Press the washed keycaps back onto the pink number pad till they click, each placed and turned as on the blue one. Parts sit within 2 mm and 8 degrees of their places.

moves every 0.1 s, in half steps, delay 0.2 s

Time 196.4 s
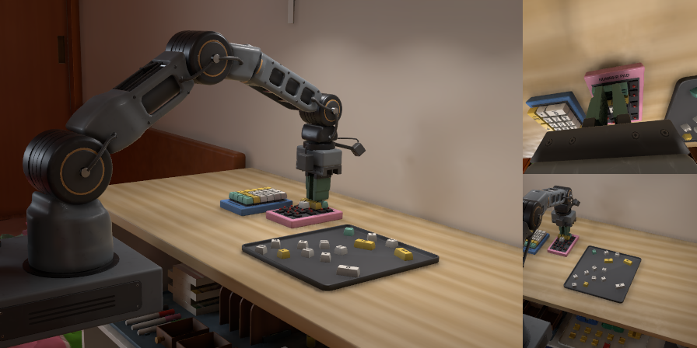C512 R530595625500600500558500418008e471515573

R496530505
R494528506
R494516506
R494504506
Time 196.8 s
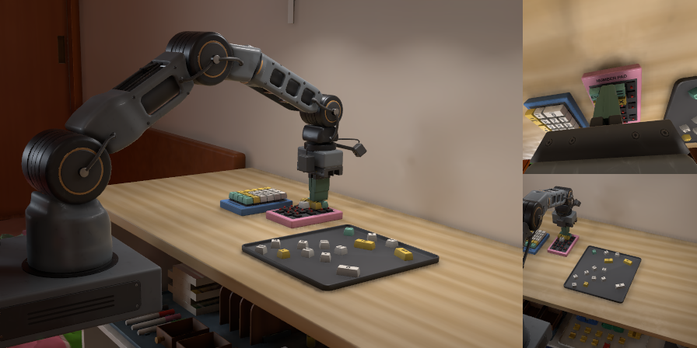C512 R531595624500600499558499418000e471516573

R494502506
R496502505
R500502500
R500502500
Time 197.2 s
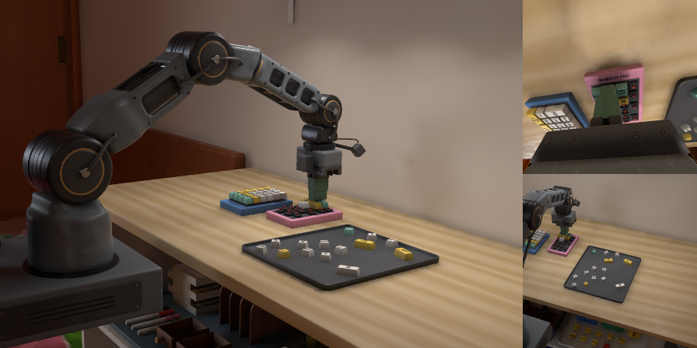C512 R530595625500600499558499418000e471515573

R500498500500500500524
R500478500
R500458496
R494464475
R487484452
